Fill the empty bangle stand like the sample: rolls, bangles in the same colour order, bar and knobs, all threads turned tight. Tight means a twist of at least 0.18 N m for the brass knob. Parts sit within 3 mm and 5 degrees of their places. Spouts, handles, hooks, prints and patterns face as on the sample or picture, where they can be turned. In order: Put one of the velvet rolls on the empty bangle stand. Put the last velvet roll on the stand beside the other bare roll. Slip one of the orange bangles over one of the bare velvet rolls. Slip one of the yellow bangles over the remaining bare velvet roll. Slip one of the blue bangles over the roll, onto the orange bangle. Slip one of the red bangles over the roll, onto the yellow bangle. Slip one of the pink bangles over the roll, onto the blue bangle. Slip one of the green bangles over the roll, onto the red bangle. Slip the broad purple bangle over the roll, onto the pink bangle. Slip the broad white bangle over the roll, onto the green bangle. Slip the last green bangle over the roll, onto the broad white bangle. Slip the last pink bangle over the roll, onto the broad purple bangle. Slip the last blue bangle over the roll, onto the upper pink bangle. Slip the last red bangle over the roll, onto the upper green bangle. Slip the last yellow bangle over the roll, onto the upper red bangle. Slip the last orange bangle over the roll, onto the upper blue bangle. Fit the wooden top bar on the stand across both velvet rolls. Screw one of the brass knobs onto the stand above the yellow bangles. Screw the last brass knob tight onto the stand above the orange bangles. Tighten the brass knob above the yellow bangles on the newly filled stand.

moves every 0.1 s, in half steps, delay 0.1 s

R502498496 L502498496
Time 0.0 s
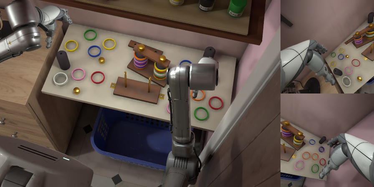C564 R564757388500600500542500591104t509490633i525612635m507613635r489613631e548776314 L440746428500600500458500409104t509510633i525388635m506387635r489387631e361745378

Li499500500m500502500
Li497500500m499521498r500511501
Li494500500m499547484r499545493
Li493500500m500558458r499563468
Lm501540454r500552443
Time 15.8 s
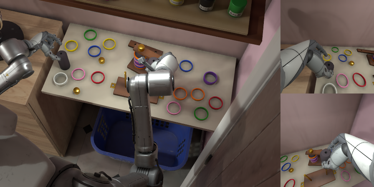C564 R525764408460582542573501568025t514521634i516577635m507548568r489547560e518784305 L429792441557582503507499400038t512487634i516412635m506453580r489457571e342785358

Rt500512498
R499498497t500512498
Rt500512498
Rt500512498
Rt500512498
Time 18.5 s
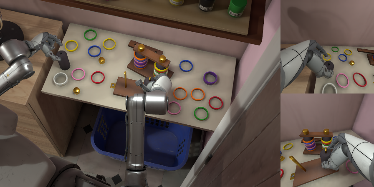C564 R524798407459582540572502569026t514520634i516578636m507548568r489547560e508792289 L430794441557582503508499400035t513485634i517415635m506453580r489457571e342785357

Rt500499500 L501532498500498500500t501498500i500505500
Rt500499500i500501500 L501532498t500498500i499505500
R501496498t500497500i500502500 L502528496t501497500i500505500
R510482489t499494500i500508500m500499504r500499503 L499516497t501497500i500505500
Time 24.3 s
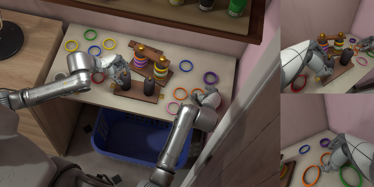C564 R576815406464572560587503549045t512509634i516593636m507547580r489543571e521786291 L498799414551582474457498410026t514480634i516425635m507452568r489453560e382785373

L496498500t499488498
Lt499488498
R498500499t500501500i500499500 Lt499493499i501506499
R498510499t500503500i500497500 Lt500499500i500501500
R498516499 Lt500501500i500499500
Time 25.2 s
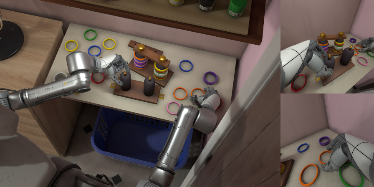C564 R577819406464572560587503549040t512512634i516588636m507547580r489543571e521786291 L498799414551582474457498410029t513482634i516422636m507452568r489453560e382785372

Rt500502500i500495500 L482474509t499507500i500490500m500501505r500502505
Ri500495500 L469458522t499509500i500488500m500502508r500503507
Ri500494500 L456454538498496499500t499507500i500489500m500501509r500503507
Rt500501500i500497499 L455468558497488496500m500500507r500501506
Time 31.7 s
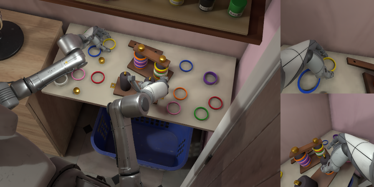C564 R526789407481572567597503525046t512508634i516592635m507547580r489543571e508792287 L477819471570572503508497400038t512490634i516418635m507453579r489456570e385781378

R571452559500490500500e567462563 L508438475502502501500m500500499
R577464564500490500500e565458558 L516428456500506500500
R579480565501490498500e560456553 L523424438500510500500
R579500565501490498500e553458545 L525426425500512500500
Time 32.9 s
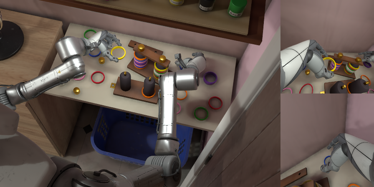C564 R563803440466572561589503546045t512509634i516592635m507547580r489543571e531774312 L491780432569572491489498401038t512490634i516418635m507453576r489456568e383784375

R513552509501498498500 L527506424498510499500e496500503
R509544505501498498500 L515510449498508499500e501502498
R503524504 L507506472
hold
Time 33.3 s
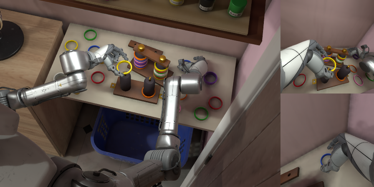C564 R566814442464572560587503548045t512509634i516592635m507547580r489543571e531772316 L497780416568572486483497402038t512490634i516418635m507453576r489456568e383784373

hold
hold
R497498496
L498502499
L498518499
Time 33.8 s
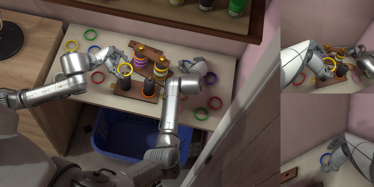C564 R566815442465572560587503548045t512509634i516592635m507547580r489543571e531772317 L498780414568572485481497402038t512490634i516418635m507453576r489456568e383785373

L498536499
L498550499
L498556499
L496562498e489508481
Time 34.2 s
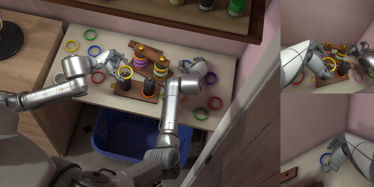C564 R567816442465572560587503548045t512509634i516592635m507547580r489543571e531772316 L498788415568572485481497402038t512490634i516418635m507453576r489456568e382786370

L496564498e489508483
L496566498e492508480
L499566497e497510479
L498562499e499508484
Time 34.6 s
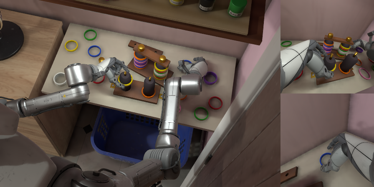C564 R566816442465572560587503548045t512509634i516592635m507547580r489543571e531772316 L498802414568572485481497402038t512490634i516418635m507453576r489456568e379788365

L496554498e495502497
L496538498e493496510
L496524498e495494513
L497510501e499496511
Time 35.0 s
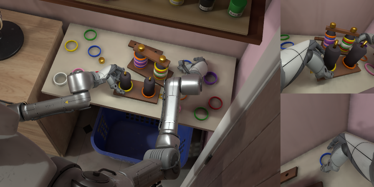C564 R567816442465572560587503548045t512509634i516592635m507547580r489543571e531772316 L498813414568572485481497402038t512490634i516418635m507453576r489456568e377789364

hold
hold
R498506499i500497500 L498500499502500501500t499498500i500502500
R497514496t500503500i500494500 Lt500499500i500501500
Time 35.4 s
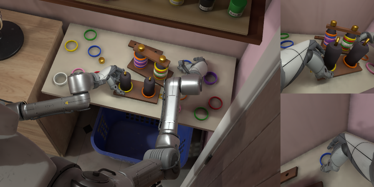C564 R566816442465572560587503548045t512509634i516592635m507547580r489543571e531772317 L498815414568572485481497402038t512490634i516418635m507453576r489456568e377789365

R497518496 Lt500501500i500499500
R496516498t500503500i500494500 L498498499
R496508498t500503500i500495500 L498492499t500501500i500499500
Ri500495500 L496484500t500502500i500499500
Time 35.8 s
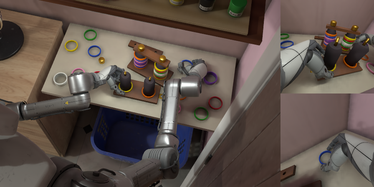C564 R567819442464571560587503548040t512511634i516586635m507547580r489543571e530773317 L498815414568572485482497402040t512491634i516417635m507453576r489456568e377789365

Rt499498500i500499500 L480478503t499504500i500497500
Rt500501500i501498500m500500499r500500499 L458478508i500493500m500500501r500500501
Rm500500498r500500498 L433476517500496500500t500502500i500492500m500500502r500500502e445494510
Rt500502500m500500497r500500497 L417474527500490500500t500499500i500494500m500500503r500500503e434492507
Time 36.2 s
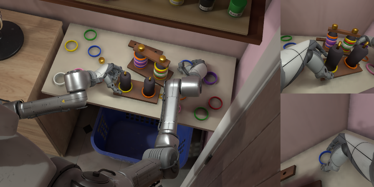C564 R567819442464571560587503548038t512511634i516584635m507547580r489543571e530772317 L494811415568572485482497402045t511494634i516413635m507453577r489456568e373788365

Rt500503500i500498500 L408482536500482500500t500498500e437496491
R496502498m500500498 L411494538500476500500t500497500e449502476
R496484498 L426512532500476500500i500499500m500500501
R496460498i500497500r500501499 L448528523500478500500
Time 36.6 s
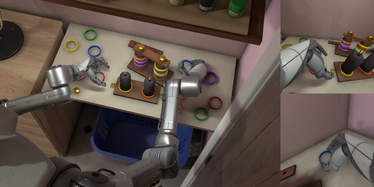C564 R566819442464572560587503548037t512512634i517584635m507547577r489543568e530772317 L475807423569572494494498400046t511493634i516408635m507453579r489457571e360788363

R494436495 L467536512500482500500t500499500
R488420487500504500500e516500481 L480534503500488500500
R480408481500506500500e513502480 L489522499
R472402479500508500500e506504483
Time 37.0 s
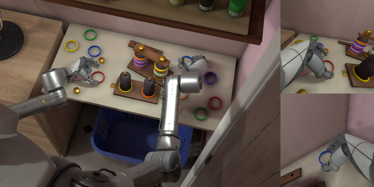C564 R565807441465572561588503547037t512512634i516583636m507547576r489544567e532773314 L467814427569572502506497400045t512492634i516407635m507453580r489456571e358790356

R469398477500508500500e504502488 L498500499500498500500
R464400473500508500500e502502492
R454412463500510500500e494508490
R443426453500512500500e485516486
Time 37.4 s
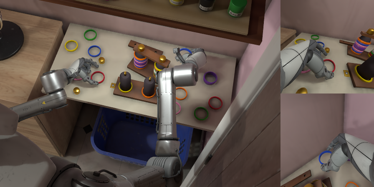C564 R559786436470572563591502541037t512512634i516583636m507547576r489544567e533774310 L466816427569572503508497400045t512492634i516407635m507453580r489456571e358791354

R430448444500512500500e472526479
R420472437499510502500e461534471
R415496434499508502500e451540464
R416514432500508500500e445540458
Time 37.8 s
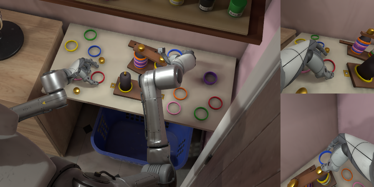C564 R546775425476572565594502533037t512512634i516583636m507547576r489544567e527780304 L466816427569572503508497400045t512492634i516407635m507453580r489456571e358791354

R418522436500508500500e444538456 L501498498
R424522441499508502500
R440518454499506502500
R458514467
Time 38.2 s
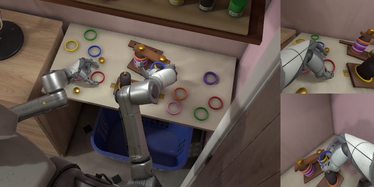C564 R530778411480571567597502526037t512512634i516583636m507547576r489544567e515788295 L467815427569572503508497400045t512492634i516407635m507453580r489456571e358791355

R478508482
R492504494498500499500
R498500499
R498498499
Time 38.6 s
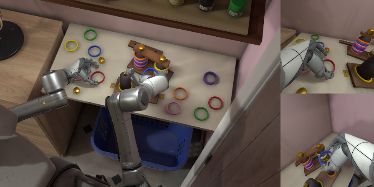C564 R524780407481572567597502525037t512512634i516583636m507547576r489544567e510791291 L467815427569572503508497400045t512492634i516407635m507453580r489456571e358791355

hold
hold
R499522497
R499546497e496504478
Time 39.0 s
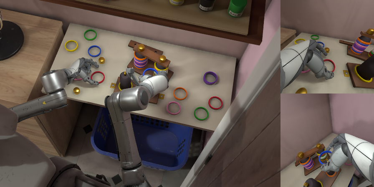C564 R524781407481572567597502525037t512512634i516583636m507547576r489544567e510791292 L467815427569572503508497400045t512492634i516407635m507453580r489456571e358791355

R499560497e492506471
R499564497e489508472
R496570498e486508475
R499574497e485506477
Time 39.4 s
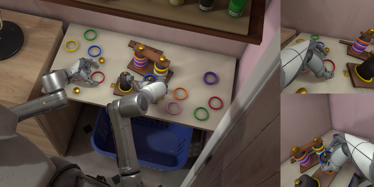C564 R524794407481572567597502525037t512512634i516583636m507547576r489544567e508792286 L467816427569572503508497400045t512492634i516407635m507453580r489456571e358791355

R499572497e484506478
R499568497e486506484
R499548497e491504491
R499530497
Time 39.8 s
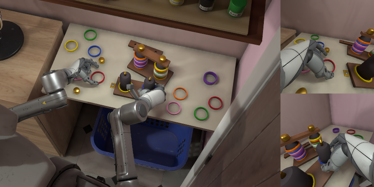C564 R524810407481572567597503525037t512512634i516583636m507547576r489544567e505793281 L467815427569572503508497400045t512492634i516407635m507453580r489456571e358791355

R499514497
hold
hold
Rt501501500i500499500 L499508497t500498500i500504500
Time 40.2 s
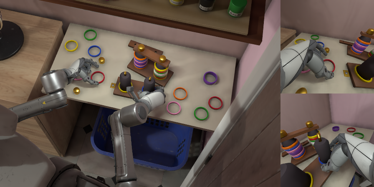C564 R524812407481572567597502525037t512512634i516583636m507547576r489544567e504794280 L467815427569572503508497400045t512492634i516407635m507453580r489456571e358791355

Rt500499500i499500500 L499516497t500497500i500506500
Ri500501500 L499518497t500497500
Rt500499500 L501514498t500497500i500505500
R500490500t500499500i501501500 L501508498t500497500i500505500
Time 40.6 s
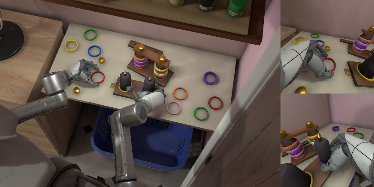C564 R524812407481572567597502525039t512511634i516584636m507547576r489544567e504794280 L467819427569572503508497400040t512489634i516413635m507453580r489456571e359791353

R500482496t500498500i500502500 Li500505500
R506478480t499495500i500506500m500500501r500500501 Li500505500
R514478460t500496500i500508500m500500502r500499502 Lt500499500i501502500
R535476444502506501500t500498500m500500503r500499503e518496455 Lm500500498r500500499
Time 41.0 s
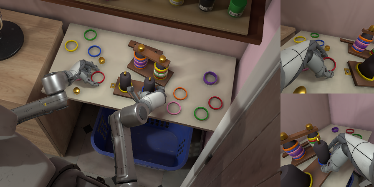C564 R525809404481572567597502525044t512508634i516588636m507547577r489544568e505794279 L467819427570572503508496400037t512489634i516417635m507453580r489456571e359791353

R556480439502512501500t500501500i500503500m500500503r500499503e519494454 Lt500497500i500502500m500500497r500500498
R577492450500518500500t500502500r500500502e517494471 Lr500500497
R585506465500524500500e510496489 L498500499m500500498
R572520478500524500500 L500482500i500503500
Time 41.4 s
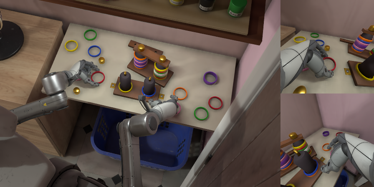C564 R539806393488572569599503515046t512508634i517593636m507547580r489543571e508793270 L467819426569572503508497400037t512488634i516417635m507453577r489456568e359791353

R551532483500520500500 L501458498e496494516
R530538486498516499500 L507434495503504499500t500497500m500500499e498490530
R515536488499512497500 L515420492501506498500e502488539
R506522492501508498500 L526408489500510500500e513484549
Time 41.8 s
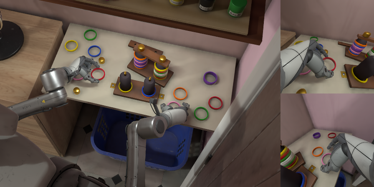C564 R549814390498572569600503500046t512508634i517593636m507547580r489544571e506793270 L469807426570572502506497400037t512488634i516417636m507453576r489456568e359790358

L534402486500512500500e522480558
L537400485500514500500
R498498499 L539400484500514500500
L551410479500516500500
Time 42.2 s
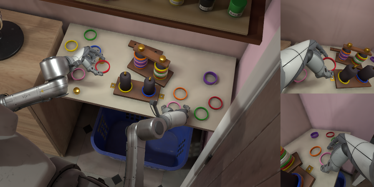C564 R550816389499572570600503499046t512508634i517593636m507547580r489544571e505794270 L475789423569572497498498400037t512488634i516417636m507453576r489456568e362787367

L563426474500516500500e558476554
L574464468500516500500e560482537
L579498468500516500500e559490517
L563516474500512500500e545498500
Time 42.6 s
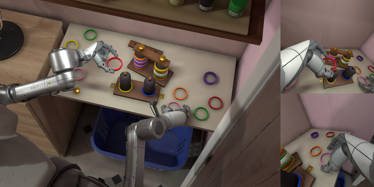C564 R550816389499572570600503499046t512508634i517593636m507547580r489544571e505794270 L490777417568572489486497401037t512488634i516417636m507453576r489456568e374782377

L540518482500506500500e529500497
L519512489
hold
hold
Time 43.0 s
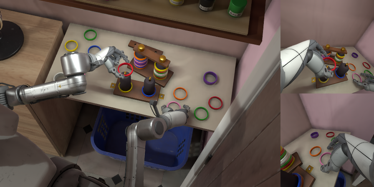C564 R550816389499572570600503499046t512508634i517593636m507547580r489544571e505793269 L498780414568572486482497402037t512488634i516417636m507453576r489456568e381782377

hold
hold
L498522499
L496546498501502498500
L496560498
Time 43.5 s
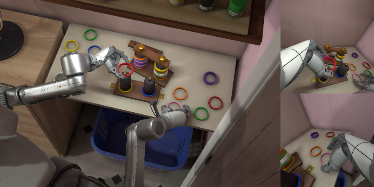C564 R550816389499572570600503499046t512508634i517593636m507547580r489544571e505793269 L498782414568572486482497402037t512488634i516417636m507453576r489456568e381783376

L496566500
L498572499e489514477
L499574497e491512478
L496572498e494512477
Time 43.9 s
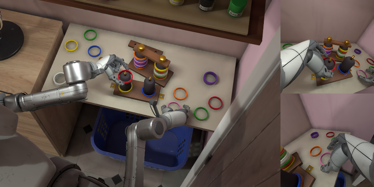C564 R550815389499572570600503499046t512508634i517593636m507547580r489544571e505794270 L498796414568572485481498402037t512488634i516417636m507453576r489456568e378786371

L496566498e498510477
L497550496
L499530497
L498514499
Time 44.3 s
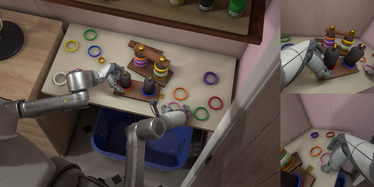C564 R550815389499572570600503499046t512508634i517593636m507547580r489544571e505793270 L498810414568572485481498402037t512488634i516417636m507453576r489456568e376788366

hold
hold
hold
hold
R500506500t501503500i500497500 Lt500499500i500502500
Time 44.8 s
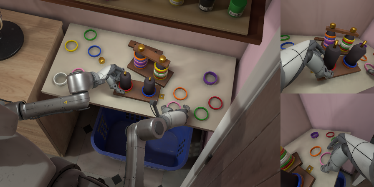C564 R550816389499572570600503499046t512508634i517593636m507547580r489544571e505794270 L498812414568572485481498402037t512488634i516417636m507453576r489456568e376789365

R500514500t501504500i500496500 Lt500501500i500501500
R500518500t501504500i500496500 Li500499500
R499516497t501504500i500496500 L498498499t500501500
R499508497i500495500 L498490499t500501500i500498500
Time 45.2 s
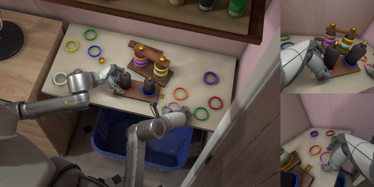C564 R550819389499572570600503499040t512512634i517589636m507547580r489544571e504794270 L498812414568572485481498402038t512489634i516416636m507453576r489456568e376789365

Rt500498500i500495500 L496484500t500502500i500498500
Ri500495500 L480478503t499505500i500493500m500500501r500500501
R501504498498500499500t500500501i500499500 L461476510500498500500t499504500i500492500m500500503r500500502
Rt500502500i500499499m500500499r500500499 L449474530500492500500t500502500m500500503r500500503e462492517
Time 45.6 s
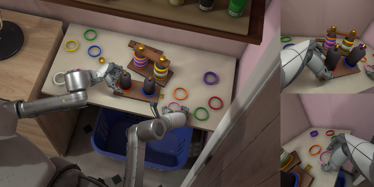C564 R550819389499571570600503499038t512512634i517584636m507547580r489544571e504794270 L495809415568572485481498402044t512493634i516411636m507453576r489457568e375788366

Rt500504500i500498499m500500498r500500498 L449472552500486500500t500499500m500500503
Ri500498500m500500497r500500497 L470476577498476499500t500498500
R499502497 L490482594500468500500t500498500
R501484498m500500498 L498486600500462500500e555494515
